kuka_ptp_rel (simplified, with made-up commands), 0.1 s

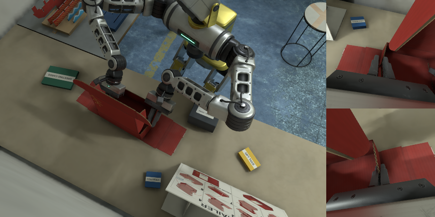R joints 109 38 -116 113 -120 57 -103, 518 -112 18, 60 12 -79, 20 -98 0, 3. L joints 107 34 -103 127 -126 90 -74, 459 113 74, 71 12 -69, 18 -98 1, 13. Torso joints 226. Base. Camera 696 413 990, -31 -30 -90, -68 73 -1

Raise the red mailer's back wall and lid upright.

R: PTP_REL {A1 -0.01, A2 0.08, A3 -0.03, A4 0.08, A5 -0.07, A6 -0.01, A7 0.02}
R: GRIP(0.3)
L: PTP_REL {A1 0.30, A2 2.64, A3 1.23, A4 -0.70, A5 4.48, A6 -1.53, A7 -3.65}
L: GRIP(14.4)
